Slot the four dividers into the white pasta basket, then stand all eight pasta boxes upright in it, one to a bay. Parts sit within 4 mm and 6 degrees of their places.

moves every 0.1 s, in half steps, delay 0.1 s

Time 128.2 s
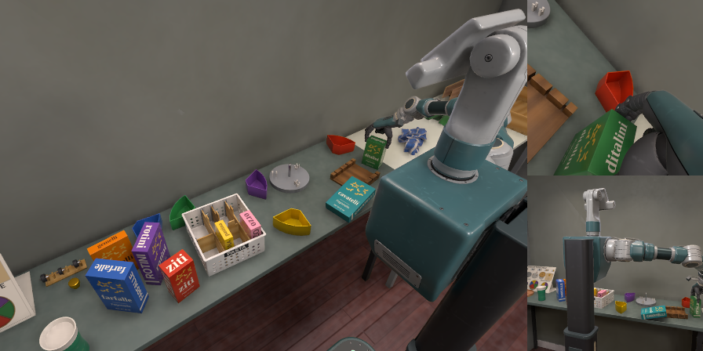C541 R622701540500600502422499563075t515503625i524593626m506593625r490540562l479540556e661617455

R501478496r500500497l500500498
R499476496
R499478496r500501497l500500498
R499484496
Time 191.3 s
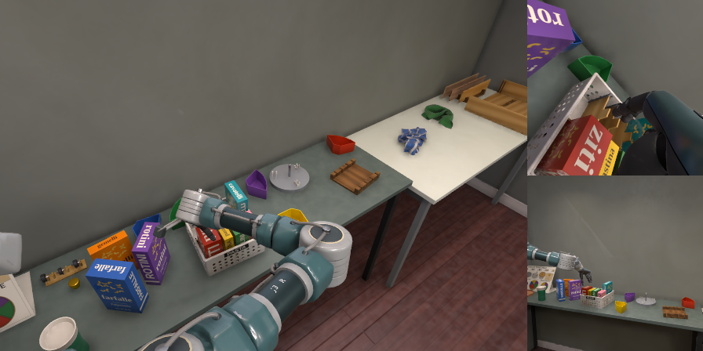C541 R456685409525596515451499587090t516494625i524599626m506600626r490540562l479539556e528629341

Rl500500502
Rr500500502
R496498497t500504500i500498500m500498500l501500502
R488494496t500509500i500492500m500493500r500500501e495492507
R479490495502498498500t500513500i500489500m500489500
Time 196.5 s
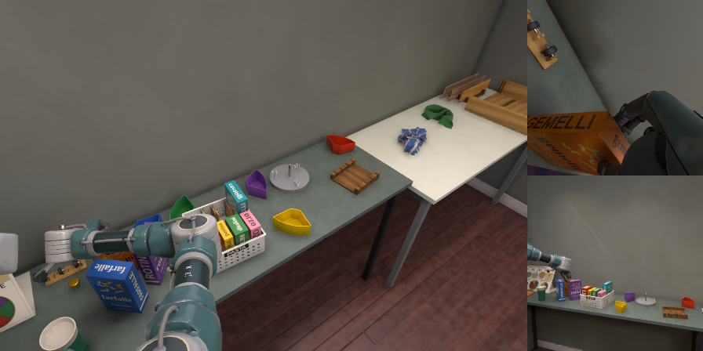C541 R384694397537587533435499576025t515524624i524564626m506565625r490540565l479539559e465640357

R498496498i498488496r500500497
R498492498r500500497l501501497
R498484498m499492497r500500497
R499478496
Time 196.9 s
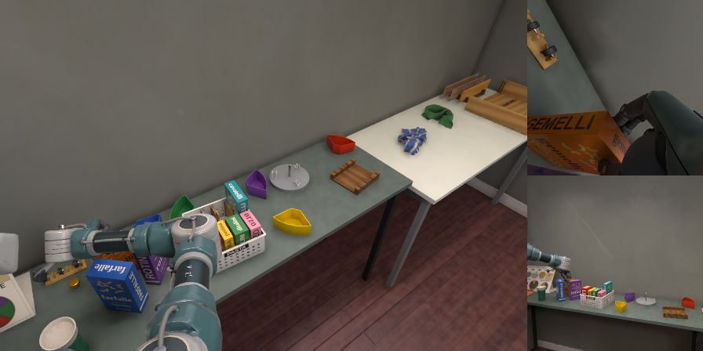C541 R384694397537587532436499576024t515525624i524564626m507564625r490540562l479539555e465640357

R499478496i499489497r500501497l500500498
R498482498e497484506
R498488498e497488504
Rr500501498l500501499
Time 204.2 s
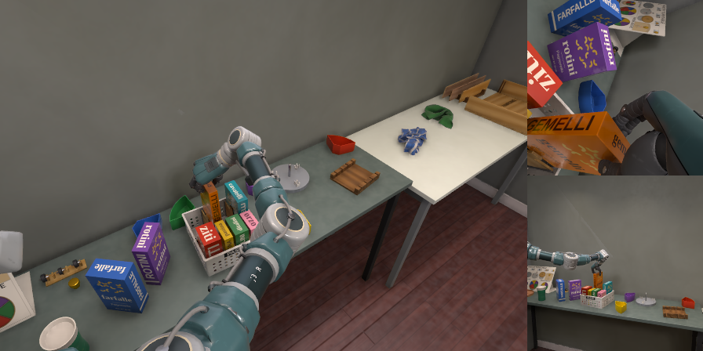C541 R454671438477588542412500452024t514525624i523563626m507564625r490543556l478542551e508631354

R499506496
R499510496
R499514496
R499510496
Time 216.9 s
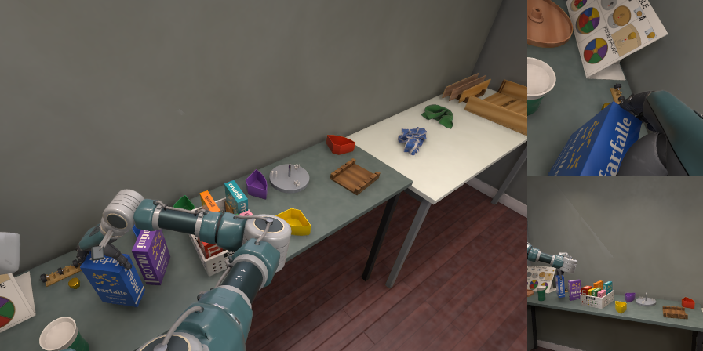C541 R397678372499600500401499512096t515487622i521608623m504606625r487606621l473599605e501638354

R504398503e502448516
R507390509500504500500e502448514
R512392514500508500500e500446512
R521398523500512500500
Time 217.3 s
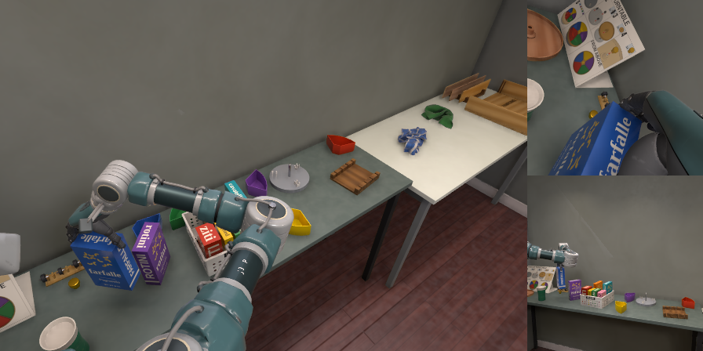C541 R398657374499600500401499514096t515487622i521608623m504606625r488606621l473600605e502628357

R529410535500518500500
R541428551500524500500
R551444564500530500500
R560464574500534500500
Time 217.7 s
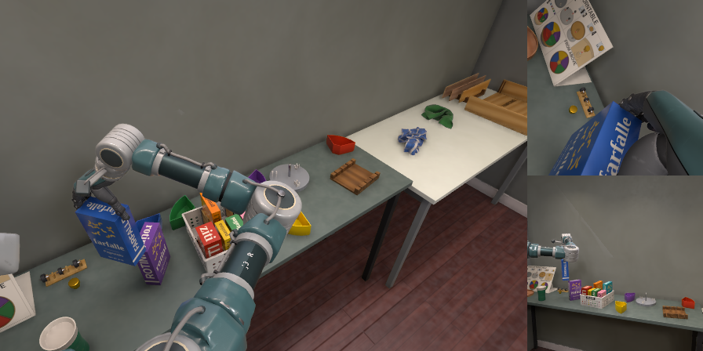C541 R406640383499600500404499529096t515487622i521608623m504606625r488606621l473600605e504619358

R565480580500538500500
R568492585498540500500
R568496585500540500500
R568502585500540498500e520494491
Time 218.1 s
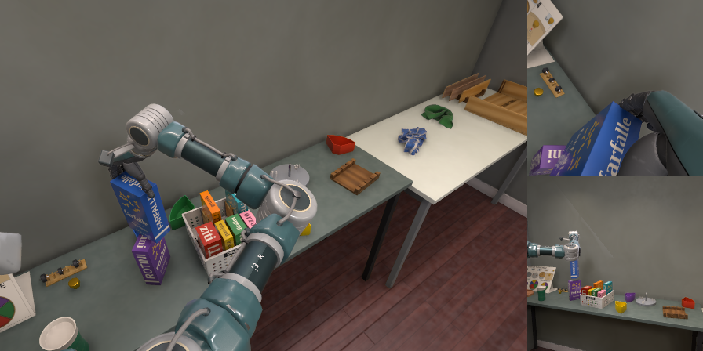C541 R420636401498600499416499554096t515487622i521608623m504606625r488606621l473600605e511616355

R568508585500540498500e515494492
R567512581500538500500e511494496
R563518576500536500500t498525504i499486504r501492502
R553516565500532498500
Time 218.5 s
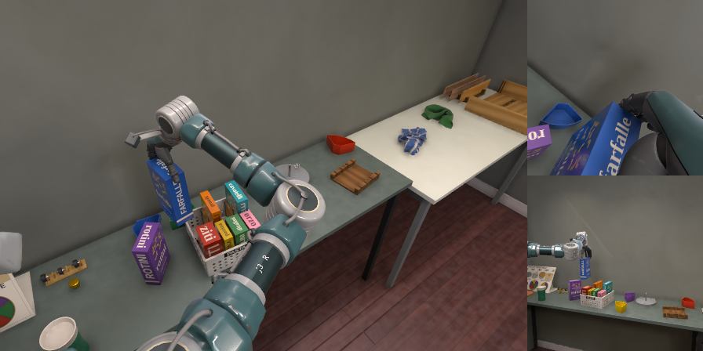C541 R435638419498600498435500576096t515487622i521608623m504606625r488606621l473600605e514615354

R541514551500526498500
R526510532500516498500
R515506518502510500500
R507502507
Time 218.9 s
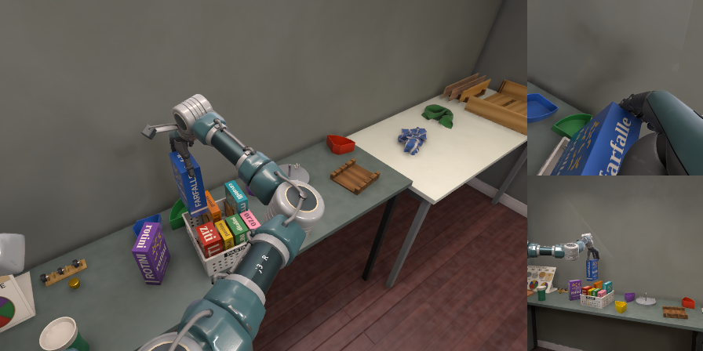C541 R443641430498600498448500586096t515487622i521608623m504606625r488606621l473600605e514615354

hold
hold
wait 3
R497496495
hold
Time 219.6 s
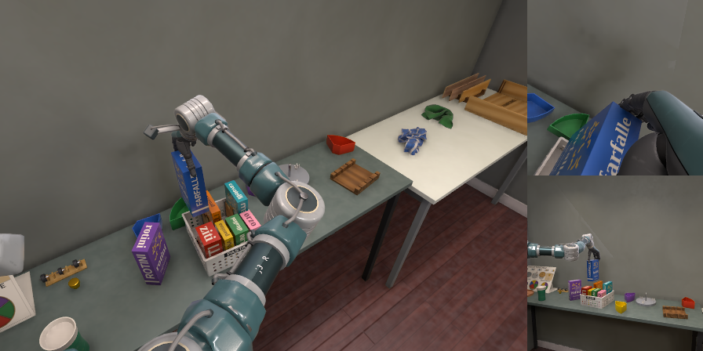C541 R444642431498600499449500586096t515487622i521608623m504606625r488606621l473600605e514615354

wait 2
R498498498
R496502497500502500500
R494508497
R494516497
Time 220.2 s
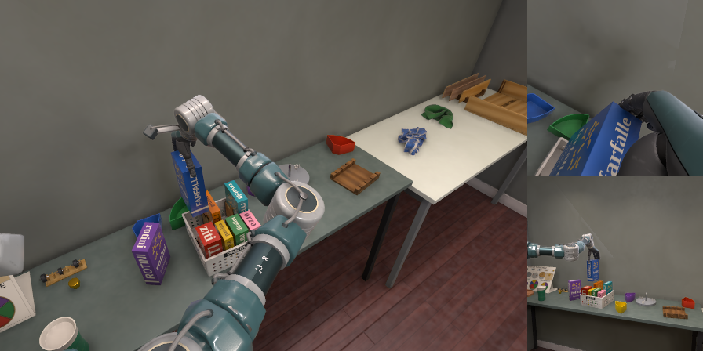C541 R444642431498600499450500587096t515487622i521608623m504606625r488606621l473600605e514616354

R496528497
R498540498500502500500t498524504m501488501r500492502
R498548498
R499552496
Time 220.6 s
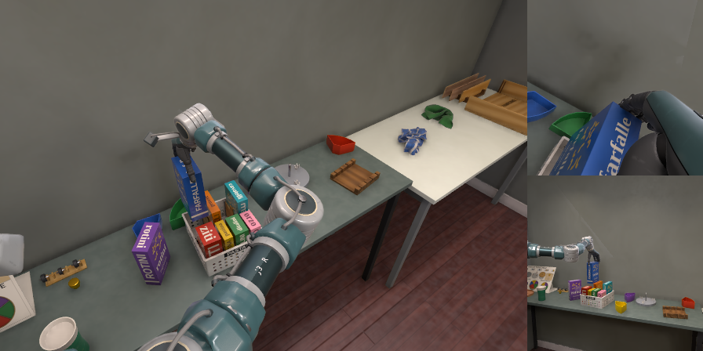C541 R443648431498600499450500587096t515486622i521608623m504606625r487606622l473600605e514618353

R499548496
R499540496
R499530496
R499522496
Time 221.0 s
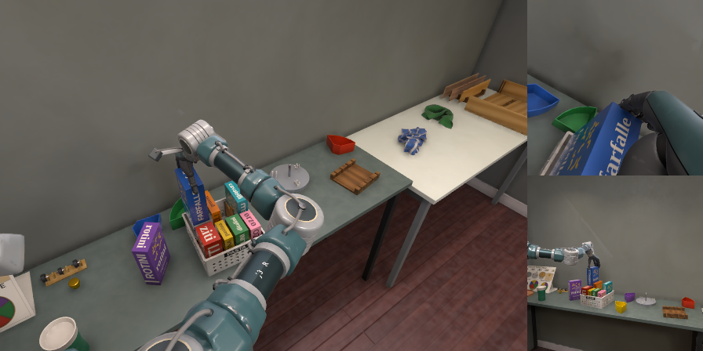C541 R443659431497600499451500587096t515486622i521608623m504606625r487606622l473600605e515623352

R498518498e498502500
R498516498
R498512498
R498506498
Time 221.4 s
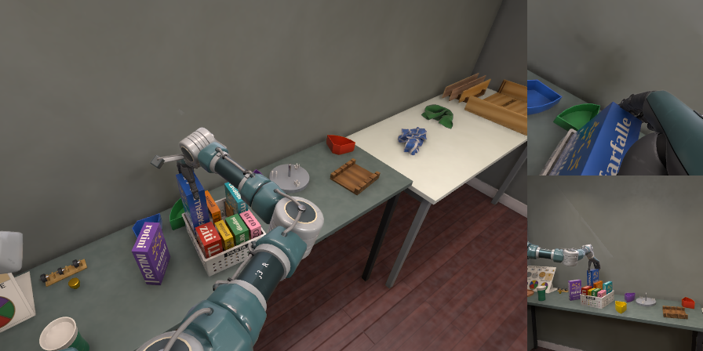C541 R443664431497600499451500587096t515486622i521608623m504606625r487606622l473600605e515624352

hold
R499498496
hold
hold
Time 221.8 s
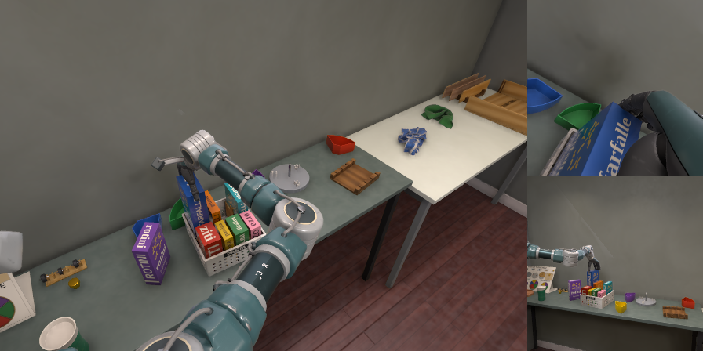C541 R443665431497600499451500587096t515486622i521608623m504606625r487606622l473600605e515625352

hold
Rt497523504i500487504r501493502
hold
R498498498
R498500498
R498504498502500500500
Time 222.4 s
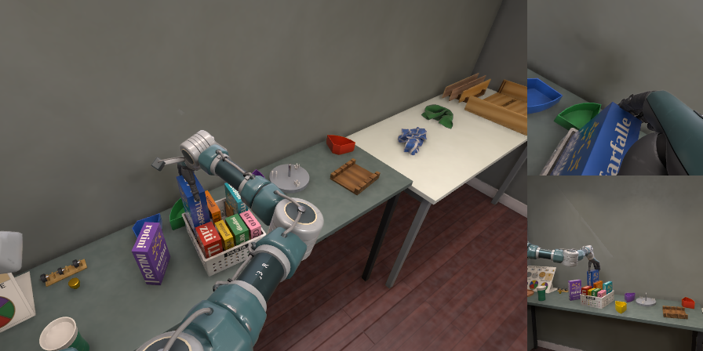C541 R443665431497600499451500587096t514486622i522608623m505606626r488606622l473600605e515625352

R498508498
R499512496
R499512496t499523504
R498510498
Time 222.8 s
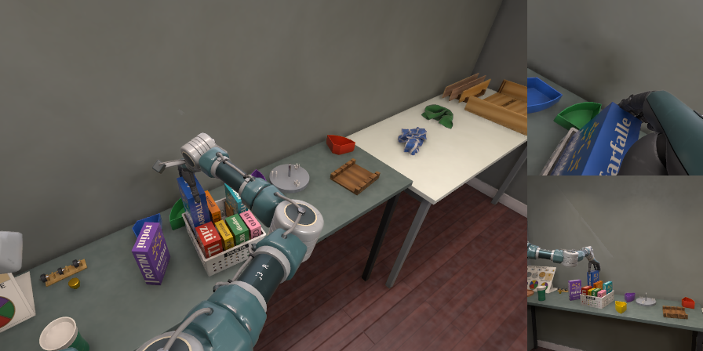C541 R443668431497600499451499587096t514486622i522608623m505606626r488606622l473600605e515626352

R498504498
hold
hold
hold
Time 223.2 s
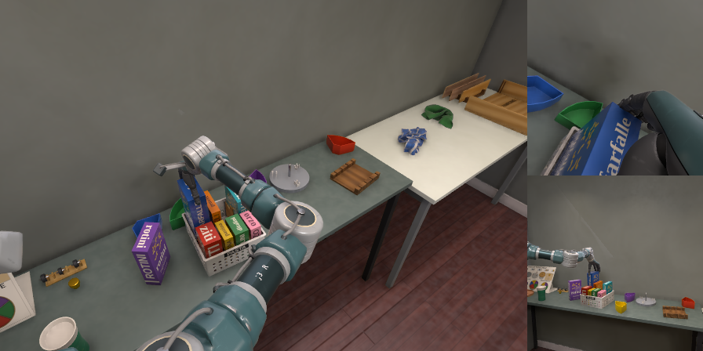C541 R443669431497600499451499587096t514486622i522608623m505606626r488606622l473600605e515627351

hold
hold
R500498498t500523505i498487504m500488502
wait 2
R499496496t500525505i499488503m500490501r500496501
hold
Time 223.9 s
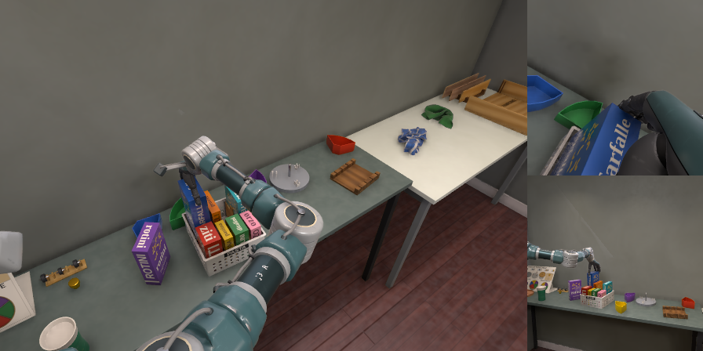C541 R443669432497600499451499587096t515484621i521607623m504604626r487605622l473600605e515627351

hold
R498502498
R500510498
R501520496
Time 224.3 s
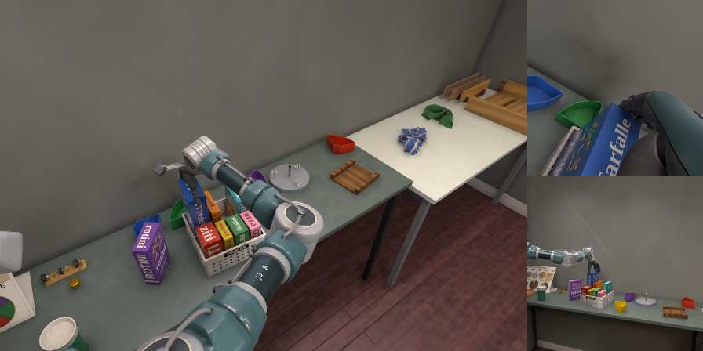C541 R443670431497600499451499587096t515484622i521607623m504605626r487605622l473600605e515627351

R501530496502498502500
R500540498
R500546498
R499544496
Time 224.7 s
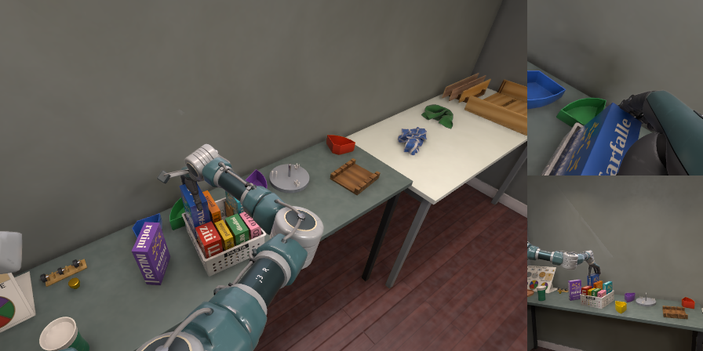C541 R444676432496600500450498587096t515485622i521607623m504605626r487605622l473600605e515630350

R497538495t498525505i500489503m501490501
R498528498
R498518498
R499510496
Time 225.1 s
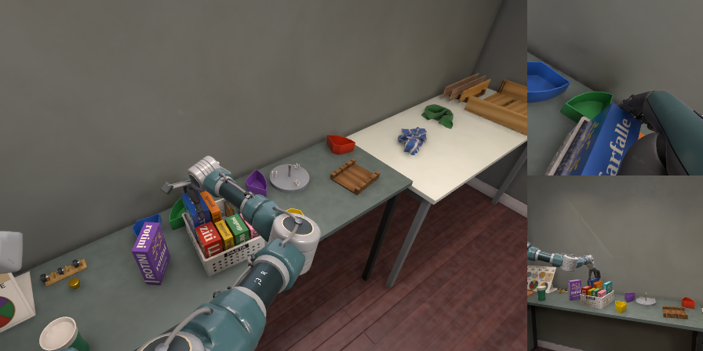C541 R443685432496600500450498587096t515484622i521607623m504605626r487605622l473600605e514633350

R499506496
hold
hold
R498500498t499519504i500492502m501492501r500497501
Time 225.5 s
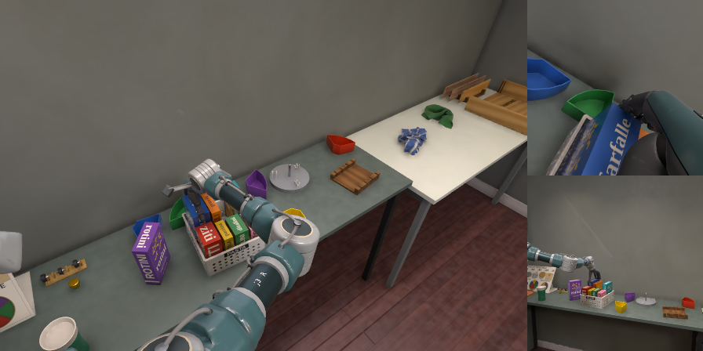C541 R443687432496600500450498587096t515484622i521607623m504605626r487605622l473600605e514634350

Rt499506502i500497501m500497500r500499500l500501500
Rt500499500i500501500m500501500r500501500
Rt500499499i500501499m500501499r500501499
Rt500499500i500501499m500502499r500502499l500502499
Ri500502499m500502499r500503498l500502499
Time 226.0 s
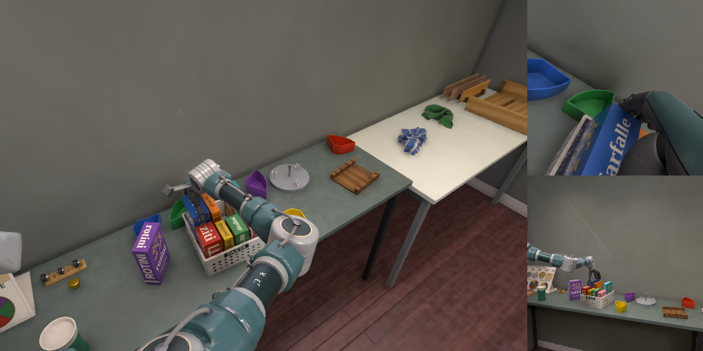C541 R443687432496600500450498587096t515482621i521609622m504607626r487607622l473601604e514634350

Rt500496499i500506497m500506497r500506497l500505497
Rt500494495i500509494m500508494r500508496l500510493
Rt500496497i500506496m500506496r500505497
Rt500499499i500502499m500502499
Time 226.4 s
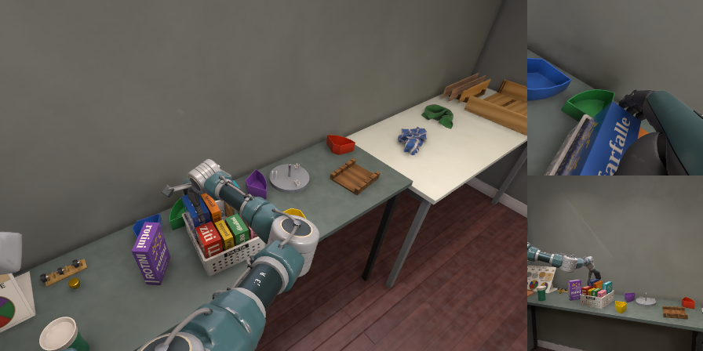C541 R444687432496600500450498587096t515477618i521616618m504614621r487614618l473607600e514634350

Rt500503501i500498502
Ri500496502m500499500l499503498
hold
R499494496
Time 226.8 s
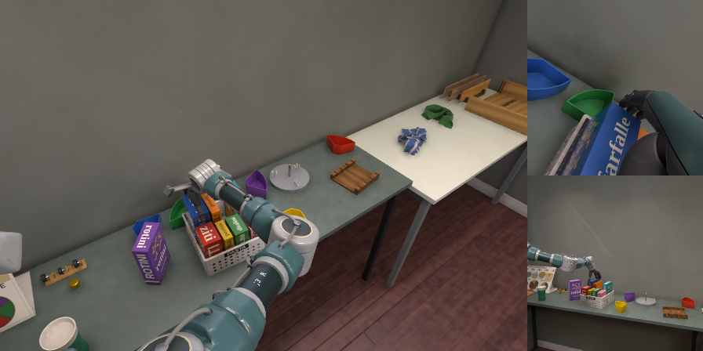C541 R443687432496600500450498587096t515479618i521614619m504614621r487615617l472611598e514634350

R499486496
R500474498e503484505
R498464498
R498456498
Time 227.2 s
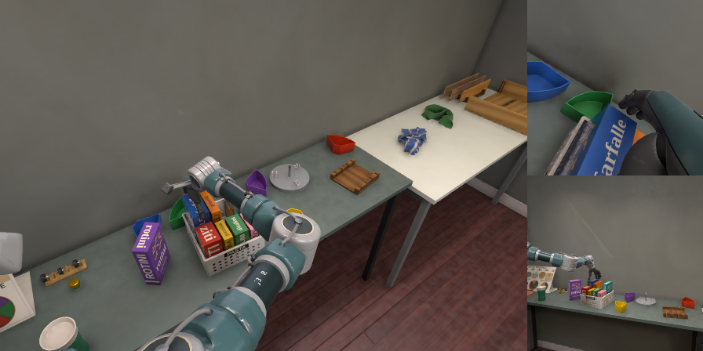C541 R444684432496600500450498587096t515479618i521614619m504614621r487615617l472612597e515633350

R499456496
R498462498
R498474498
R498486498
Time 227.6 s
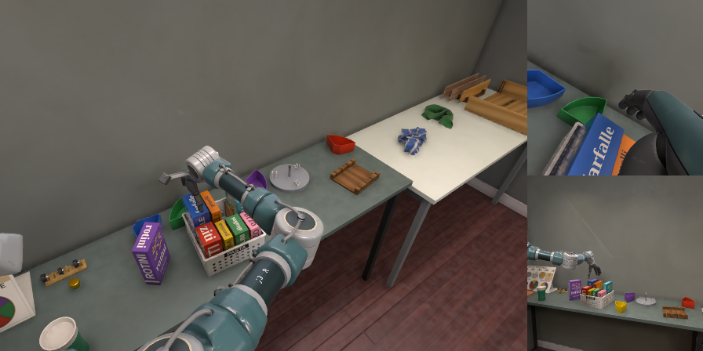C541 R444675432496600500450498587096t515479618i521614619m504614621r487615617l472612597e516629351

R499494496
hold
hold
R493500493500504500500t500498499i500504497m500504497r501504497l500503497
R484500485500508500500t499497498i500504498
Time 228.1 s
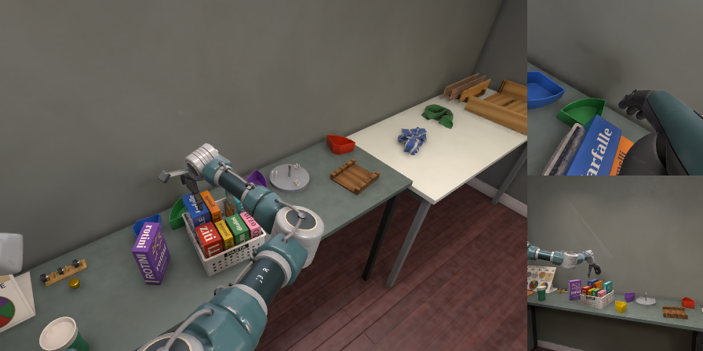C541 R444675431496600500450498587096t515479618i521614619m504614621r487615617l472612597e516629351

R472500474500512498500t499497498r500503498
R461500462500518498500t500498499
R449502450500526498500t501499499
R438504440500530498500
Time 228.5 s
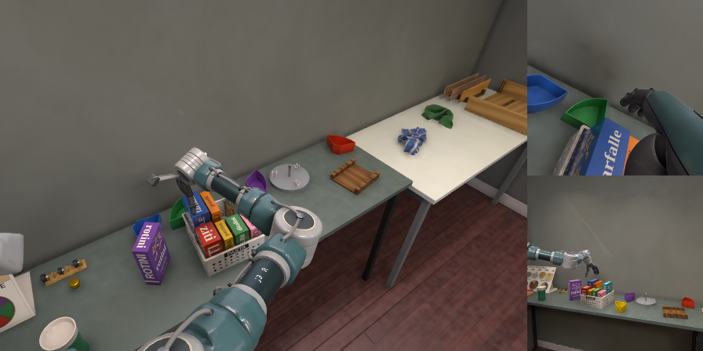C541 R439675427497600500458498591096t514476616i521618617m504618618r487619614l473613596e515630351

R432504437500532498500
R431504435498534498500e451512519
R433506435498534498500e444510520
R434506440500532498500
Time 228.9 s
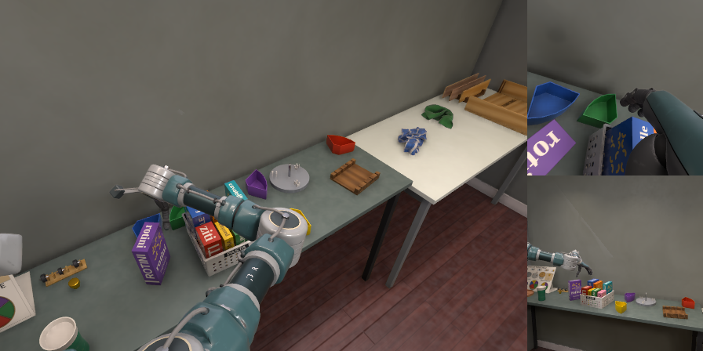C541 R425676414498600500481499598096t515476616i521618617m504618618r487619614l473613596e507633354

R443506447500528498500
R456504457500522498500
R470502469500514498500
R481502481500508500500
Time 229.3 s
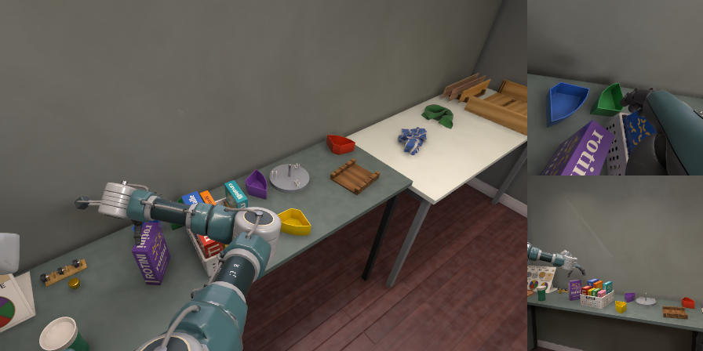C541 R414677403499600501501499600096t515476616i521618617m504618618r487619614l473613596e495636357

R491500491500504500500
R497500495
hold
hold
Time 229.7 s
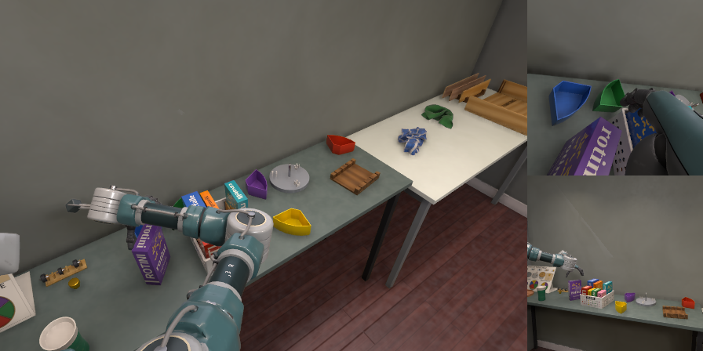C541 R411678401499600501505499600096t515476616i521618617m504618618r487619614l473613596e492637357

hold
R499504496
R499510496
R496520497
R496528497
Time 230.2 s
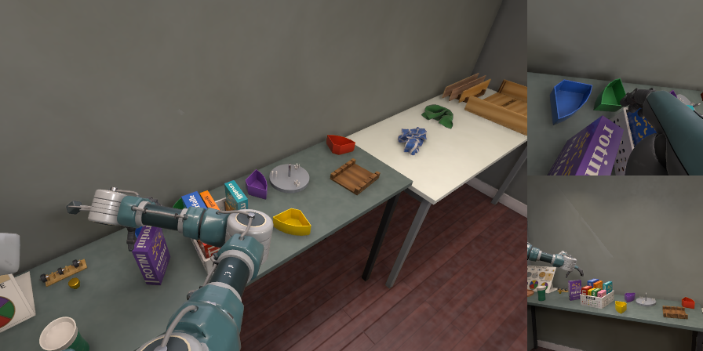C541 R411679401499600501505499600096t515476616i521618617m504618618r487619614l473613596e492637357

R498534498
R498536498
R498532498
R499526496e498506498
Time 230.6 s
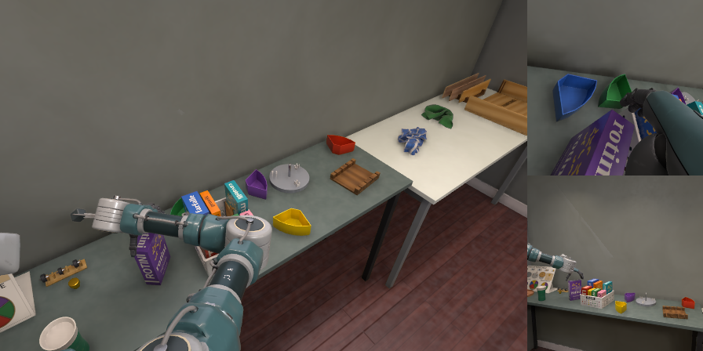C541 R411688401499600501505499600096t515476616i521618617m504618618r487619614l473613596e492641356

R499518496
R498510498
hold
R498500498
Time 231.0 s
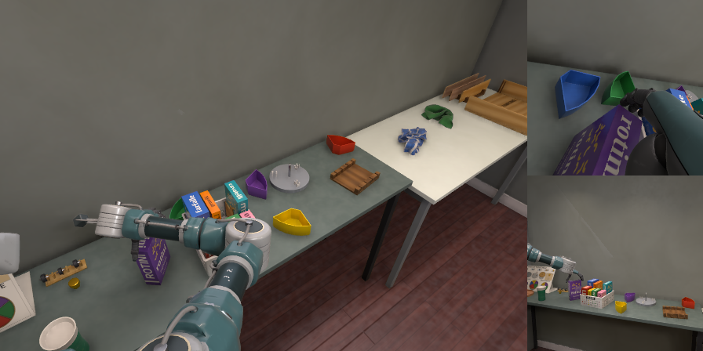C541 R411690401499600501505499600096t515476616i521618617m504618618r487619614l472613596e492642355

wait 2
Rt500504503i500495503m500496503r500495503l500488508
hold
Rt500504502i500495503m500496503r500495503
Rt500503502i500496503m500496503r500496503l499497502
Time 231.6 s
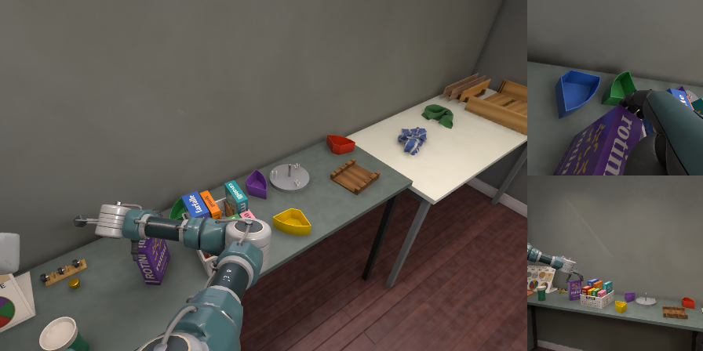C541 R411691401499600501505499600096t515479618i521614619m504615620r487615617l473602604e492642355

Ri500496503m500496503r500496503l499495502
Rt500502501i500494503m500495503r500496503l499495502
Rt500505503i500498500m500494503r500495502l500498501
Rm500494502r500494501l500497501
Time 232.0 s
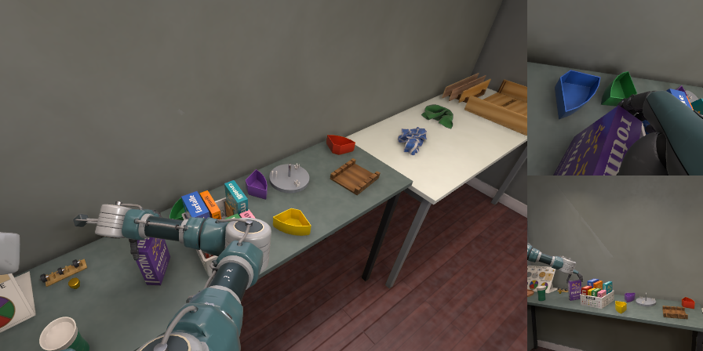C541 R411690401499600501505499600096t515482620i521611622m504610624r487610620l472594607e492642355

Rt500501500m500495501r500494501l500492502
Rt500508503i500498501m500499500r500498501l500503499
Rt500518505i500493503m500497501r500497501l500512495
Rt500527506i499489504m500494501r500496501
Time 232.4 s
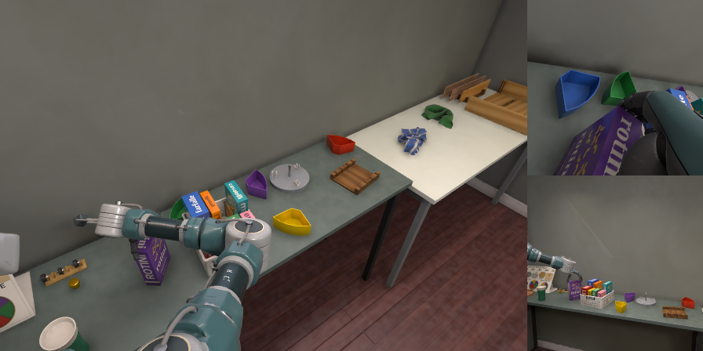C541 R411690401499600501505499600096t515482621i521610622m504606625r487606621l472590608e492642355

R498498498t500530506i499488503m500492501
R498494500m500491501r501495501
R498488500t500526505i500488503r501494501
R498480498
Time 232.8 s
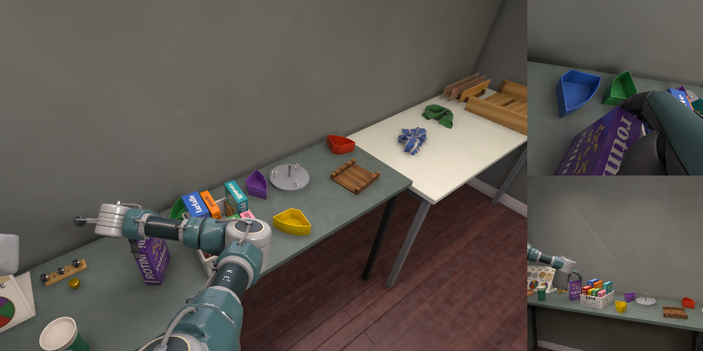C541 R411690401499600500505500600096t515486622i521608622m504607625r487607621l472601604e492642355

R499476496
R500480498
R500486498
R498492498
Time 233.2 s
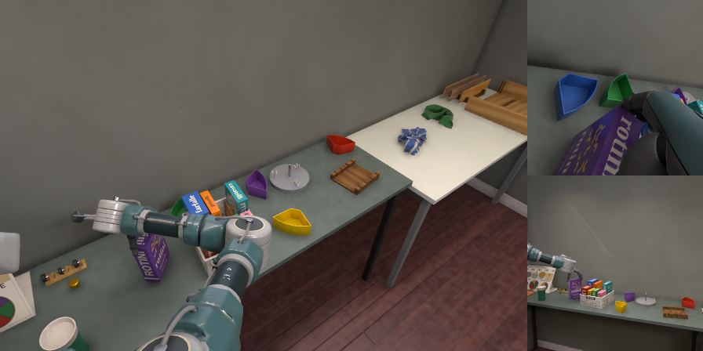C541 R411686401499600501505499600096t515486622i521608622m504607625r487606621l472601604e492640356

Rt498525504r501493502
hold
hold
R498488498
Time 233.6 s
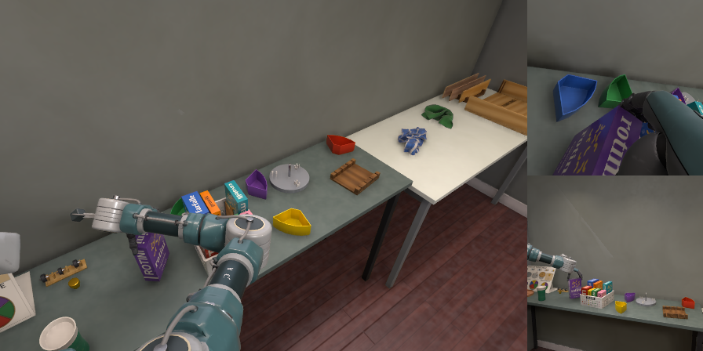C541 R411686401499600501505499600096t515486622i521608622m504607625r487606621l472601604e492640356

R498476498
R500458498
R500442498
R504424501500498500500e502462512
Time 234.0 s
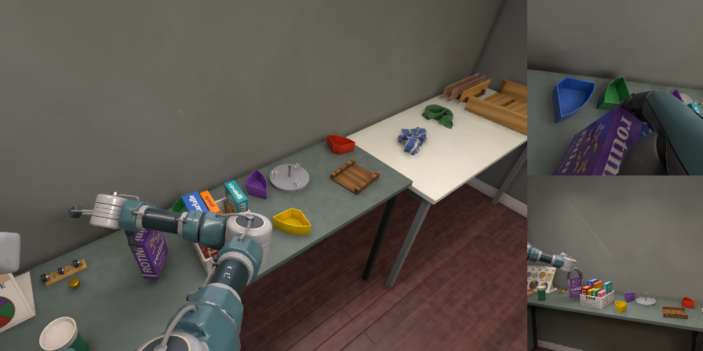C541 R411681401499600501505499600096t515486622i521608622m504607625r487606621l472601604e492638357

R510412503e506454513
R519404511500494500500t497524504m501490501r500494502e515452510
R524406518500490500500e519454507
R533408525500488500500e524454504
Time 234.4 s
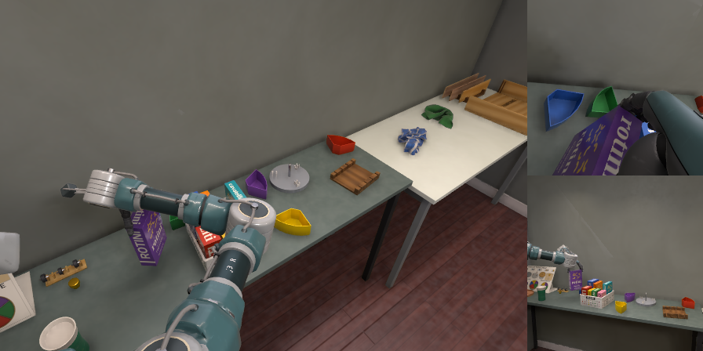C541 R413664402499600501503499600096t515487622i521608622m504607625r487607621l472601604e494630359

R540410528500488498500e528456500
R546416533500486498500e533458497
R549424538500484500500
R556438543500482500500
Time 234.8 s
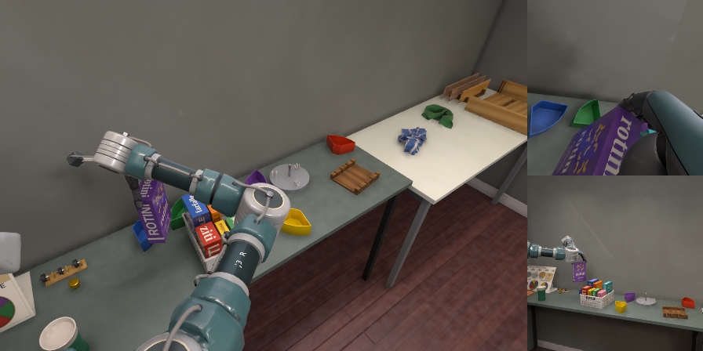C541 R422645409500600501494499600096t514486622i521608622m504607625r487607622l472601604e500620359

R562452546500480500500
R569468551500478500500
R575482556500476500500t499523504
R576496558500476500500
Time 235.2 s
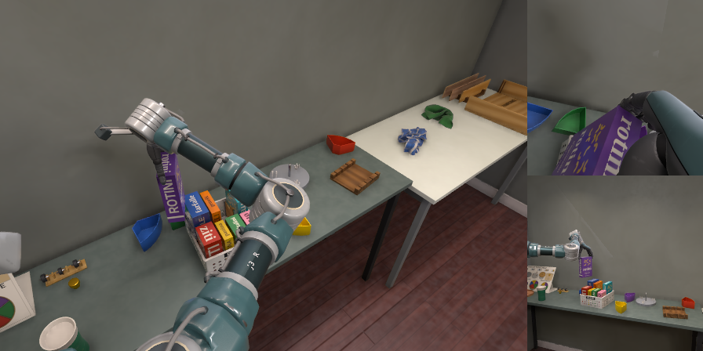C541 R435635419499600500479500598096t514487622i521608622m504607625r487607622l472601604e509616356

R576506560502476500500
R574516558502476498500
R571520553502478498500e515500492
R558522543500482500500
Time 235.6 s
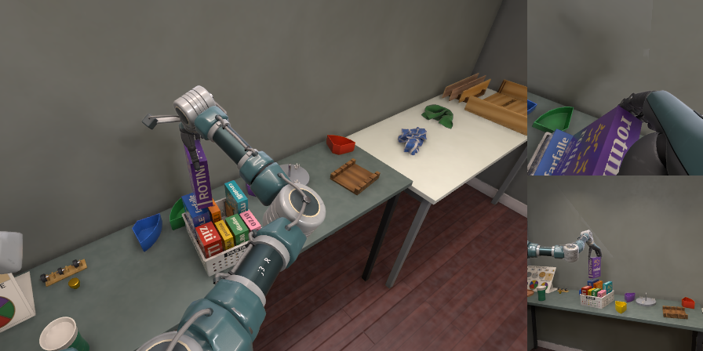C541 R452636433500600500462500592096t514487622i521608622m504607625r487607622l472601604e515617353

R546518533500484500500
R529514521502488498500
R519508511502494498500
R508502503
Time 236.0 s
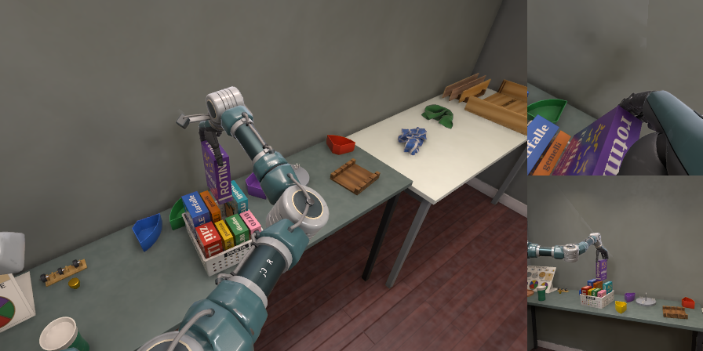C541 R463641442500600501451500587096t514487622i521608622m504607625r487607622l472601604e516617353

hold
hold
hold
hold
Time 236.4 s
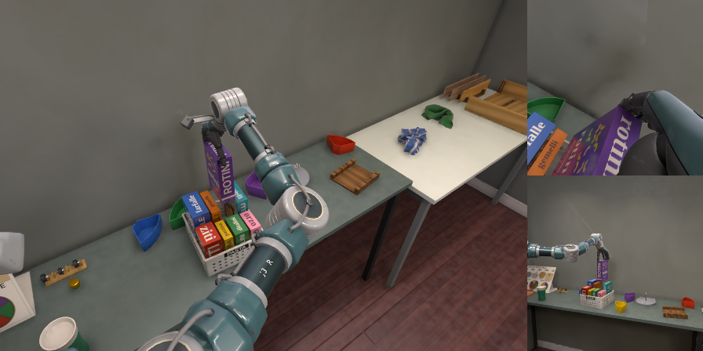C541 R463641442500600501450499587096t514487622i521608622m504607625r487607622l472601604e516617353

R499500496
R497502495
R496508497t499522504m500489501r501494502
R494516497502500498500
R495528495
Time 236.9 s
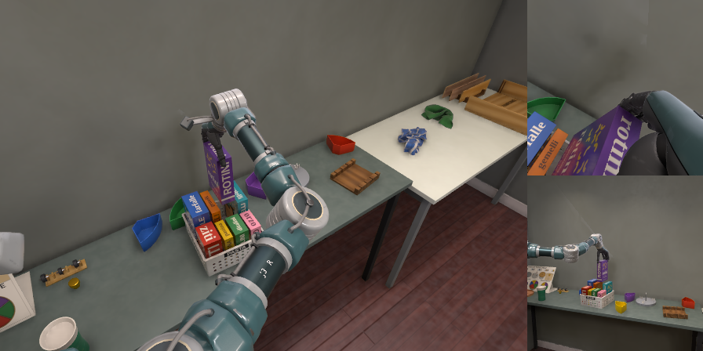C541 R463642442500600501450499587096t514486622i521608622m504607625r487607622l472601604e516618353

R497538495
R498544498
R500546498
R499544496
